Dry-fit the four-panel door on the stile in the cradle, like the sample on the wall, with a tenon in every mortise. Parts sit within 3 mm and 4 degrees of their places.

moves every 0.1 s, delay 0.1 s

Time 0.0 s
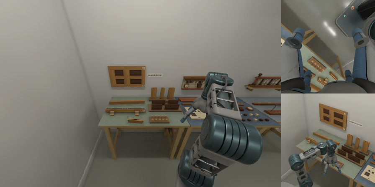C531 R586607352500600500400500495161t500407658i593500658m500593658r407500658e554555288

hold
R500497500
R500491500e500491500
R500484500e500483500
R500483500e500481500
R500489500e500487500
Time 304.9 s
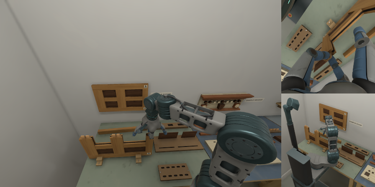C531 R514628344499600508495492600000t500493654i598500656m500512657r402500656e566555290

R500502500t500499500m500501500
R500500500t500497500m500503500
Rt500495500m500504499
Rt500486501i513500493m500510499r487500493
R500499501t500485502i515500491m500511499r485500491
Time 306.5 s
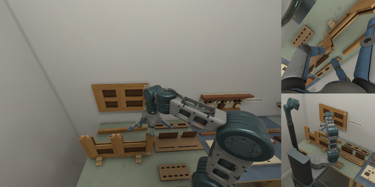C531 R514618343500600506495494600031t500475657i624500639m500525658r376500639e565554290

Rt500446504i476500516m500555504r523500516
Rt500444496i474500515m500559497r526500515
Rt500461493i480500510
Rm500522494r511500505
Rm500509497
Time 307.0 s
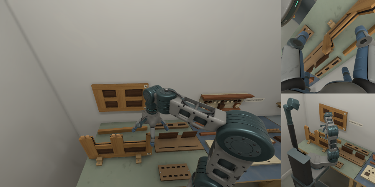C531 R514618343500600506495494600159t500410659i596500656m500588660r404500656e565554290

hold
R501500501t500505500i492500501m500495500r507500501
R506503506500498500500t500512500i487500501m500489500r513500500
R513506514499496500500t500512500i487500500
R522510523499493500500t500511499i489500499m500490499r511500499
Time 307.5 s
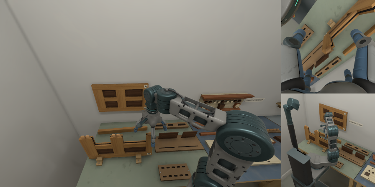C531 R516619345500600506493494600151t500415658i585500658m500586658r415500658e566554290

R530514529499491500500t500511500i489500500m500490500r511500500
R536517530499489500500t500512500i488500500m500490499r512500500
R540519529500489500500t500512500i488500500m500489499r512500500
R543520526500489500500t500512500i488500500m500489500r512500500
R544520522500489500500t500512500i488500500m500488500r512500500
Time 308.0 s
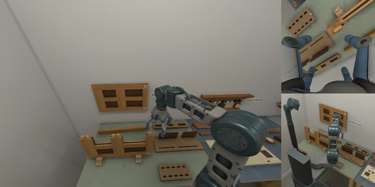C531 R533628360499600504475496597119t500433658i568500658m500571657r431500657e567555294

R545521518500489500500t500512500i488500500m500488500r512500500
R546521515500489500500t500512500i488500500m500488500r512500500
R548521512499489499500t500512500i488500500m500488500r512500500
R548521510499489499500t500512500i488500500m500488500r512500500
R547521510500489499500t500512500i488500500m500488500r512500500e514509508
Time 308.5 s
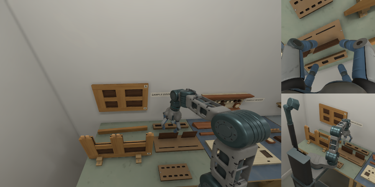C531 R559639368499600502455498589083t500452658i551500658m500554658r448500658e573558298

R547521510500489499500t500512500i488500500m500488500r512500500
R548522509500490500500t500505500i488500500m500488500r512500500
R547522511500490500500t500505500i494500500m500488500r505500500
R547522511500489499500i495500500m500495500r506500500
R547521509500489499500t500501500i499500500r501500500
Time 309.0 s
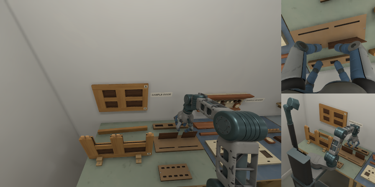C531 R584651373499600501438498578053t500464658i536500658m500537658r463500658e581564306

R546521510500490499500t500506498i490500497m500492497r511500497
R541520509500490499500t500501500i499500500m500498500r502500500
R527520506500493499500
R513518503i503500501
R504511501
